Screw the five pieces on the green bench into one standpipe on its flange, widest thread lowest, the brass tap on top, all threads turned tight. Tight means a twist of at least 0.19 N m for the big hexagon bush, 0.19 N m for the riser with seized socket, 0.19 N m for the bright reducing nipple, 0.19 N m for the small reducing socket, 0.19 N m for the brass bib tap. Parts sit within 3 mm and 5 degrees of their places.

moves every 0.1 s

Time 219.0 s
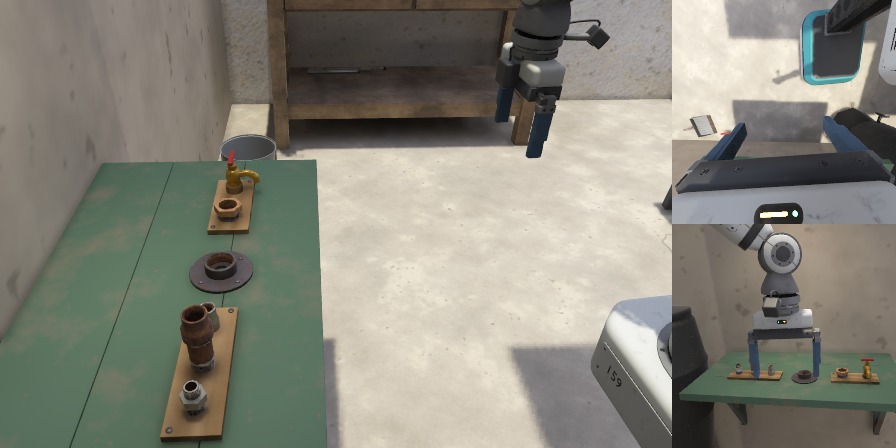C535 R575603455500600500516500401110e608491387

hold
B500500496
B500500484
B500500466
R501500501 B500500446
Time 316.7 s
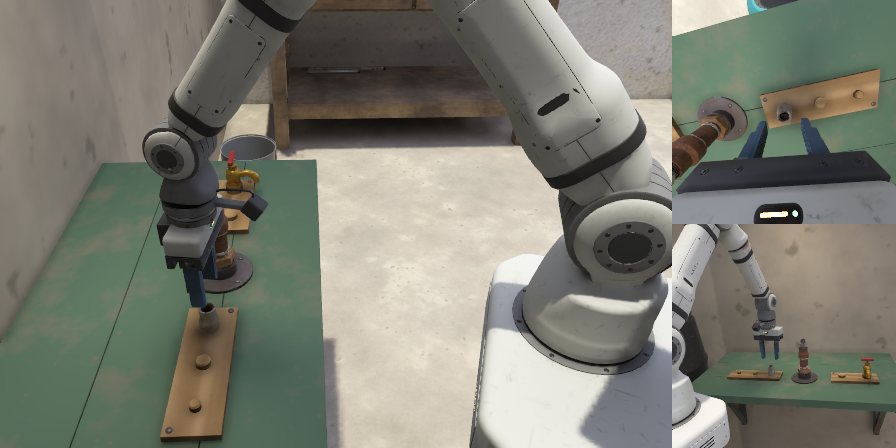C535 R459641407500600500495500400048e518511395

R500510499
hold
R500501500
hold
hold
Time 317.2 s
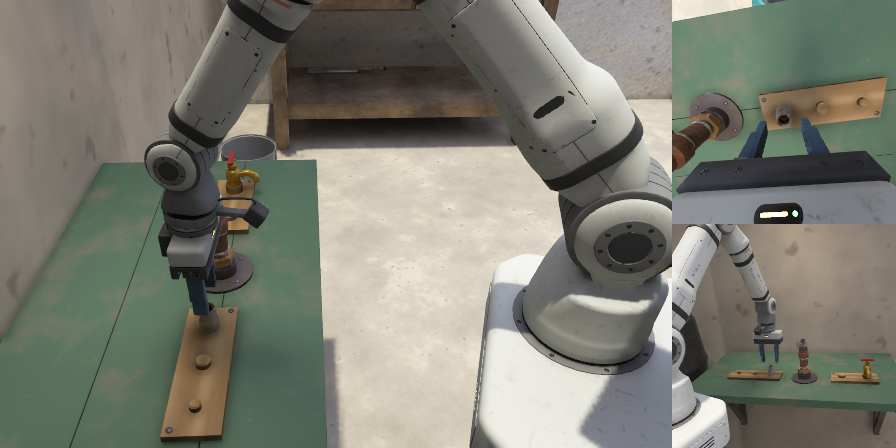C535 R459644407500600500499500400048e516513395

R500505501
R499512501
R499520501
R500523500
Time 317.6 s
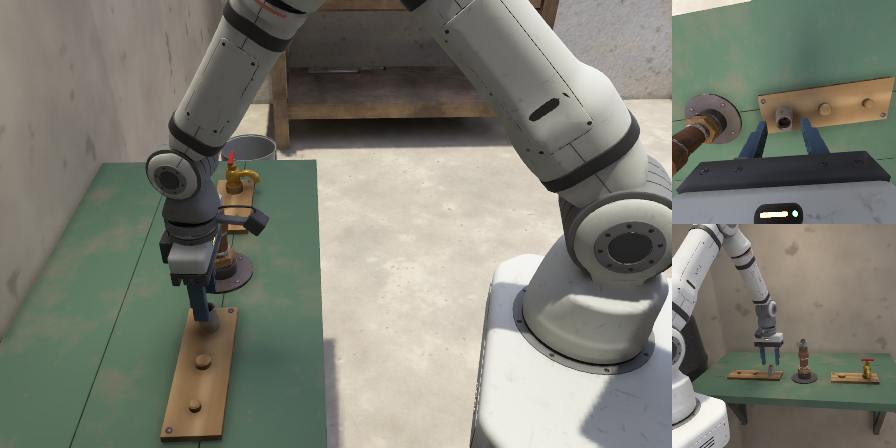C535 R459648407500600500499500400048e514515396

R500522500
R500519500
R500514500
R501509500500500500469
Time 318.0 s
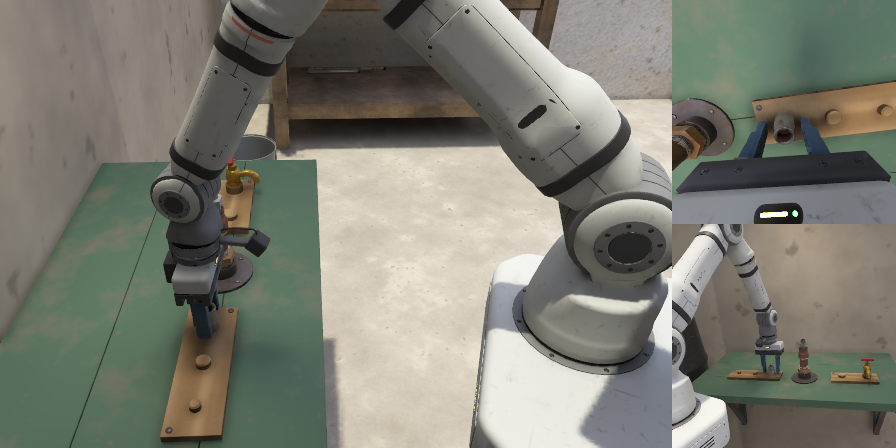C535 R459656407500600500499500400048e509520397

R501504500
hold
R500500500
hold
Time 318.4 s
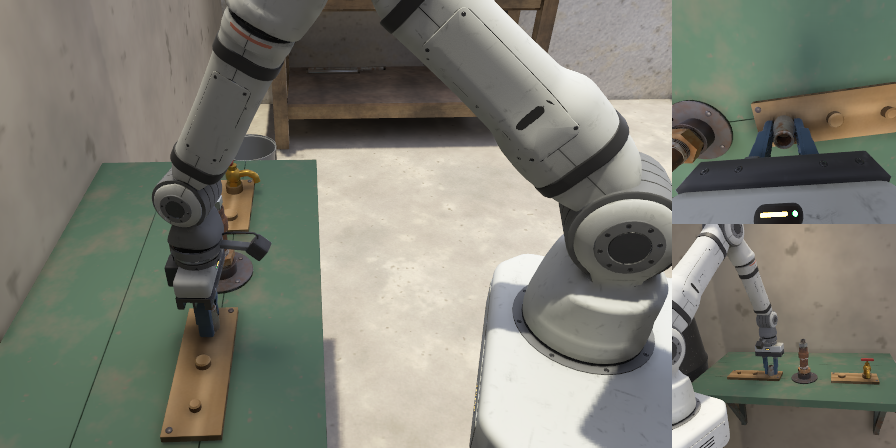C535 R459658407500600500499500400029e509521397

hold
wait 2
R500493500
R500486500500498500500
R500475500500488500500
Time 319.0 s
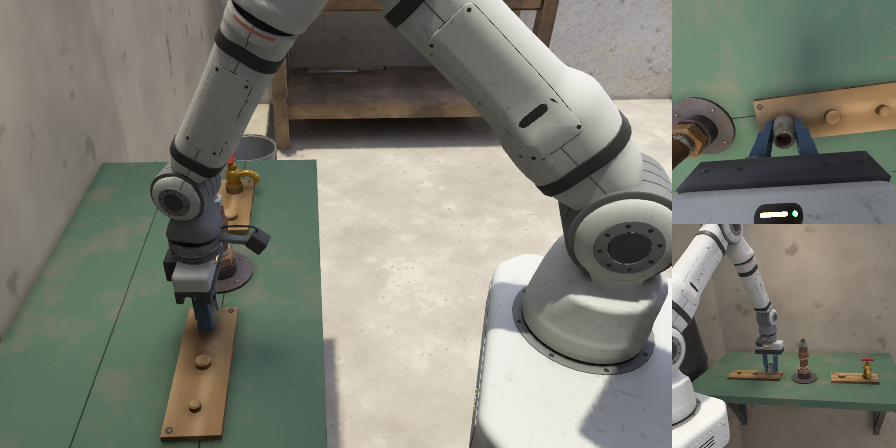C535 R459654407500600500501500400029e510519397

R500466501500475500500
R500456505500459500500
R500449510500447500500
R500447517500441500500
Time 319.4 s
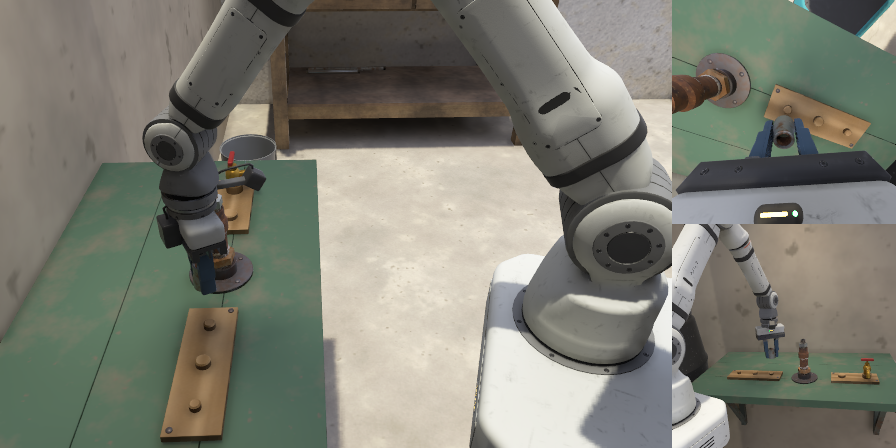C535 R459636410500600500558500419029e519510396

R499448523500439499500
R499452531501439499500
R498458537501439500500
R498468541500439500500
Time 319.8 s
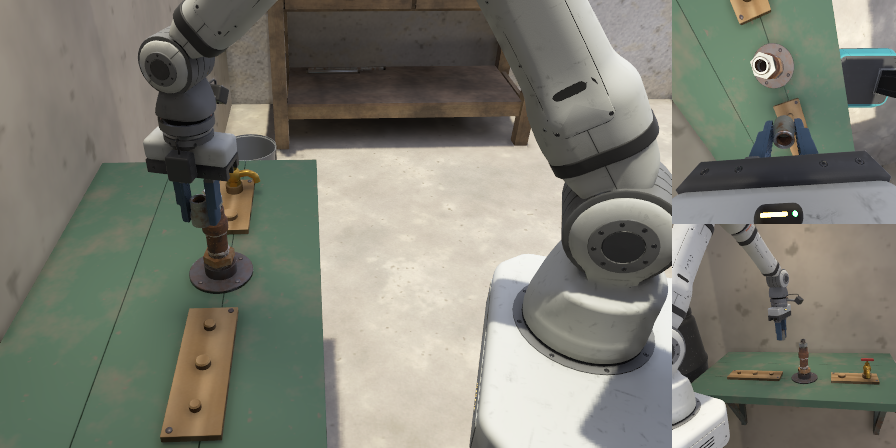C535 R458617423500600500600500491029e529504398

R498477542500439500500
R498487539501441500500
R499494534501445500500
R499501526501457500500
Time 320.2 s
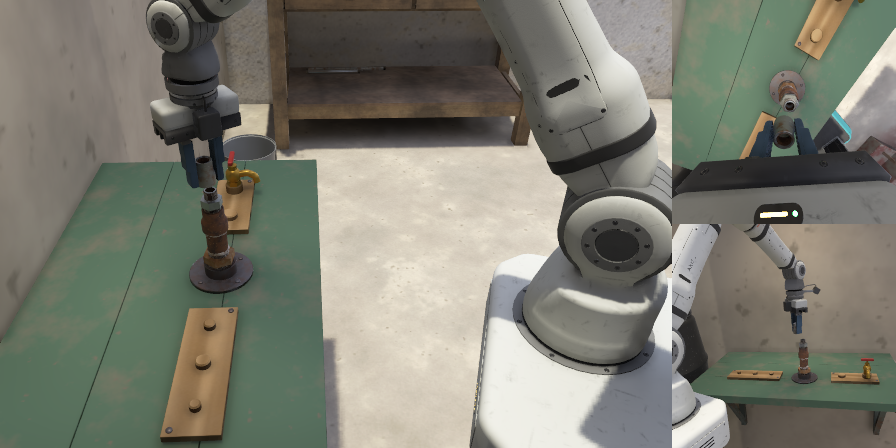C535 R458613438500600500576500564029e530505404

R499506520500470500500
R500509511500485500500
R500508504
R500504500
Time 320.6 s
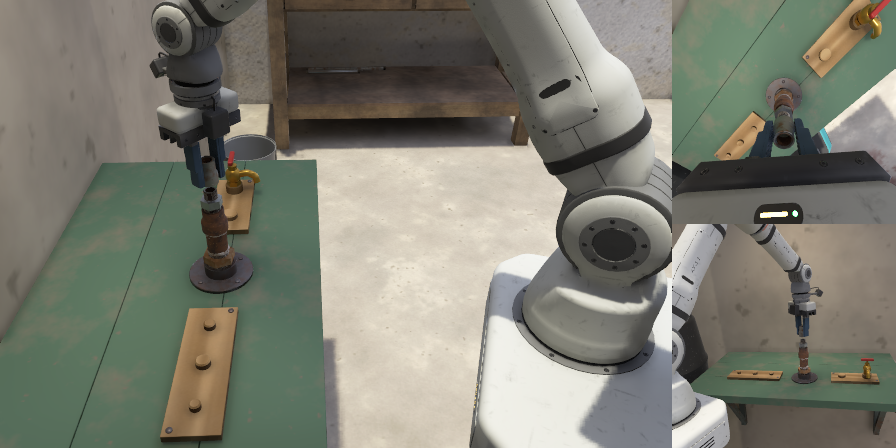C535 R457616442500600500563500578029e528507408

hold
hold
R500500500
R500502500
R500503500
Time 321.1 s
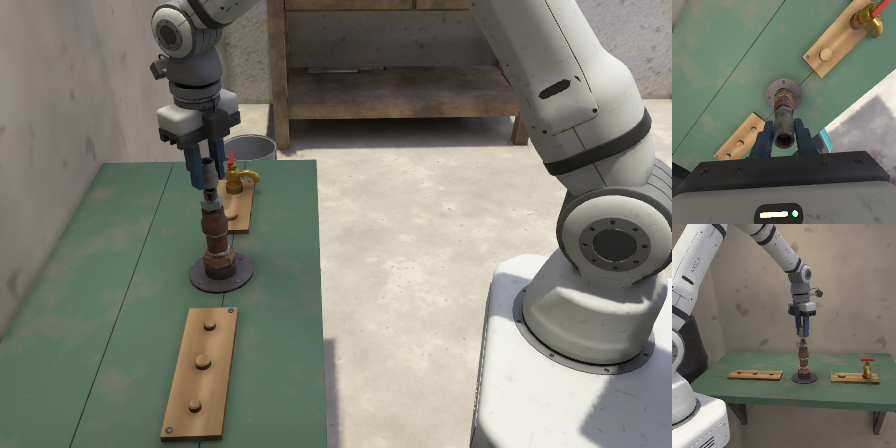C535 R457617442500600500563500578029e528507408

R501504500
R501504500
R500505500
R500505500
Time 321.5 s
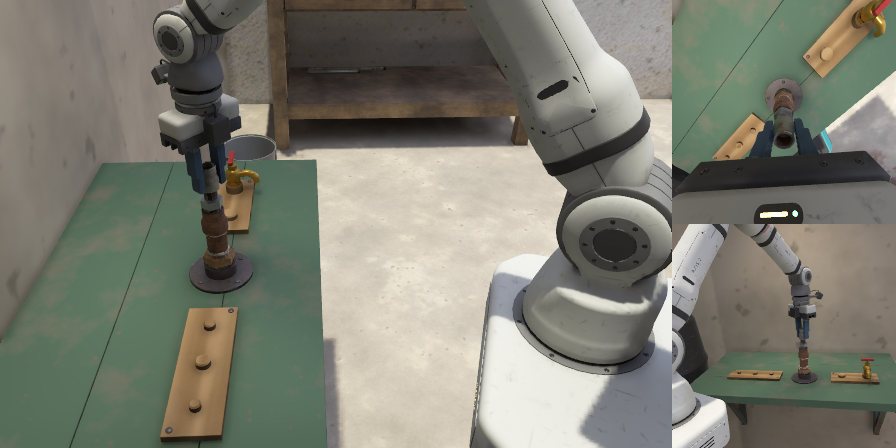C535 R457619442500600500563500578029e527508408

R500504500
R500503500
R500502500
R500502500
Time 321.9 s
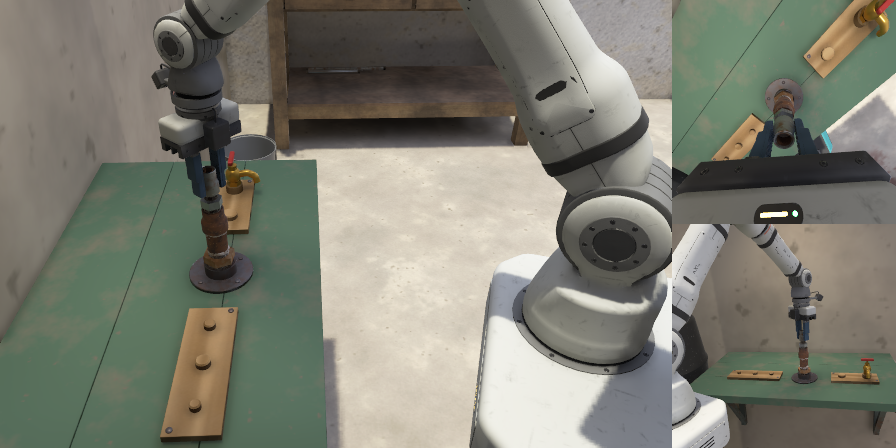C535 R457620442500600500563500578029e526508408

hold
hold
R501501500500517500500
R501501500500536500500
R500501500500551500500
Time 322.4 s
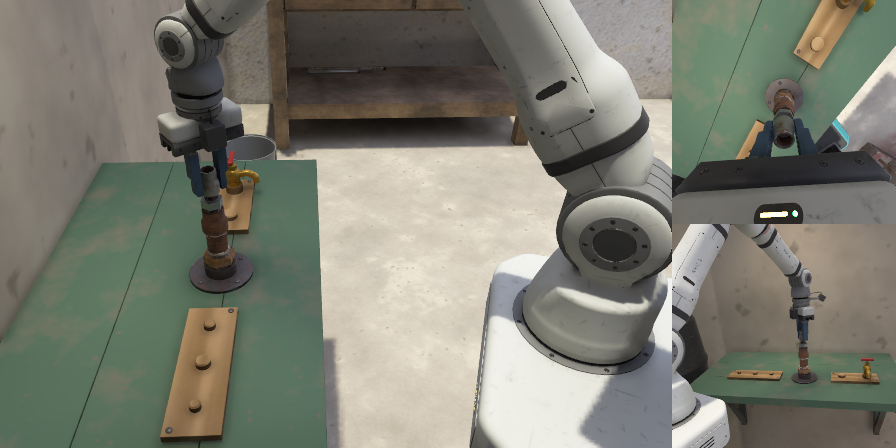C535 R457620442500600500584500554029e526508408

R500501500500559500500
R500501500500563500500
R501501500500564500500
R500501500500564500500
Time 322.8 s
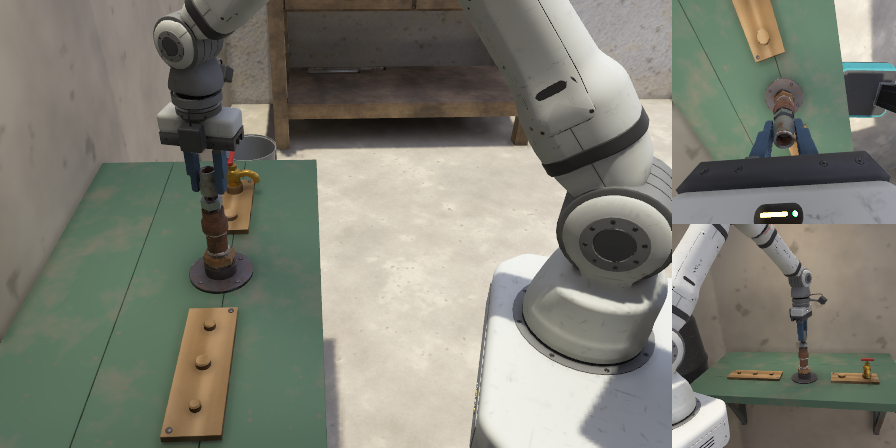C535 R457620442500600500596500471029e526509408

R500501500500564500500
R500501500500564500500
R501501500500564500500
R501501500500563500500
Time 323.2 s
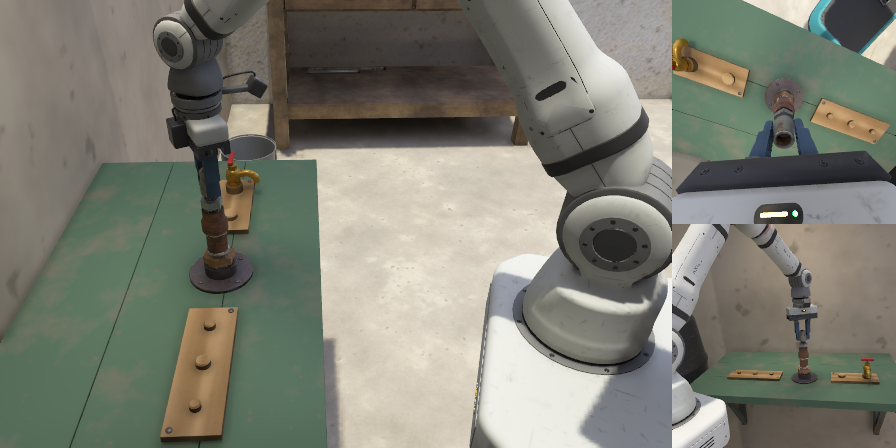C535 R457620442500600500537500407029e526509408

R500501500500563500500
R500501500500563500500
R500501500500564500500
R501501500500564501500
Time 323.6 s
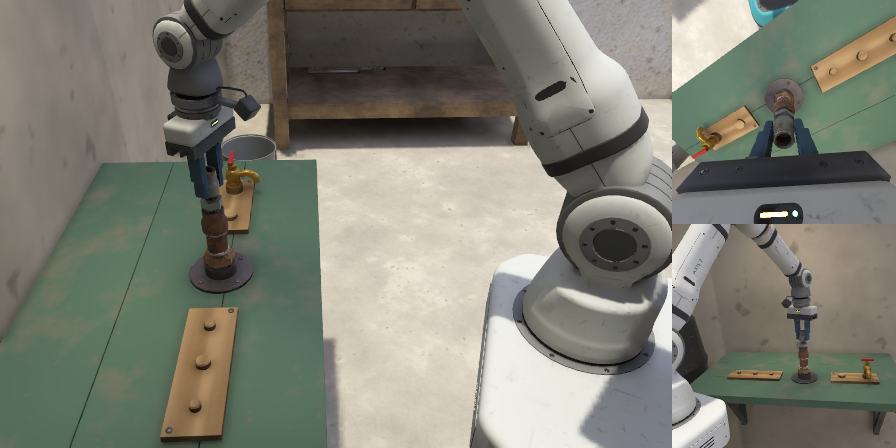C535 R457620442500600500452500412029e526509409

R501501500500563501500
R500501500500563500500
R500501500500563500500
R500501500500564500500
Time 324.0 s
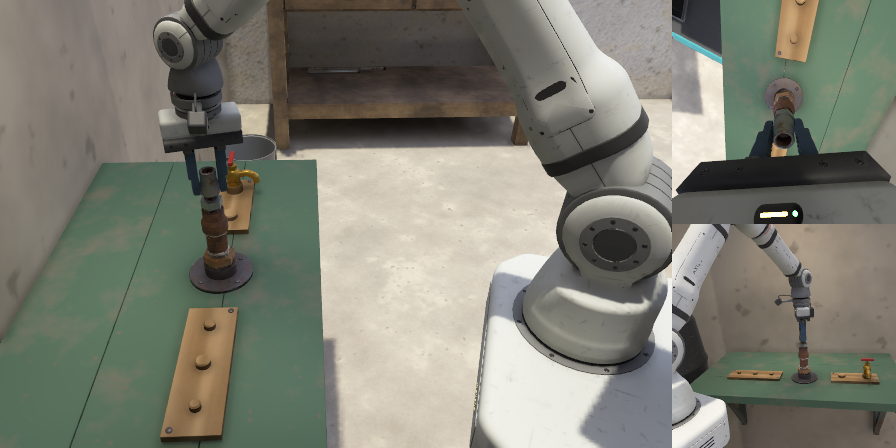C535 R457620442500600500402500482029e526509408

R501501500500564500500
R500501500500563500500
R501501500500563500500
R500501500500563500500
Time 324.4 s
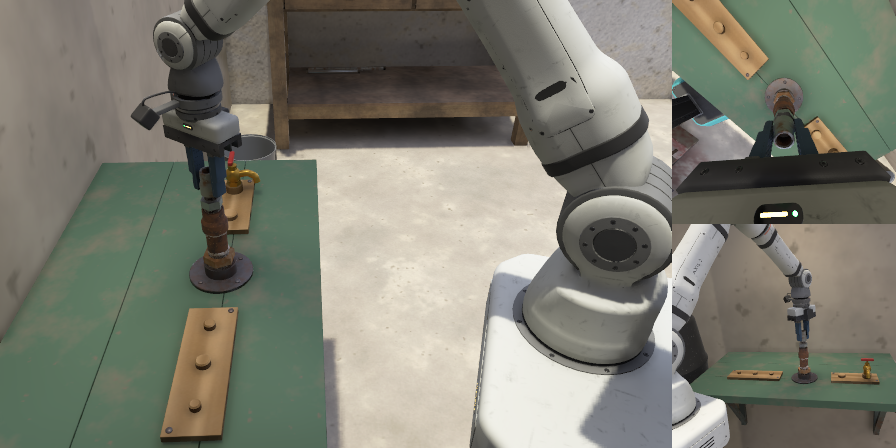C535 R457620442500600500424500565029e526509409

R500501500500564500500
R500501500500564500500
R501501500500561500500
R501501500500549500500
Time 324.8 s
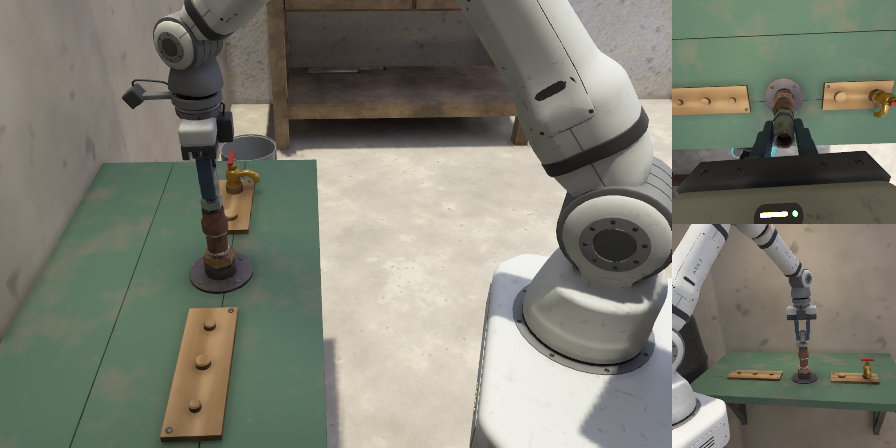C535 R457620442500600500499500600029e526509409

R500501500500535500510
R500501500500519500500
hold
hold
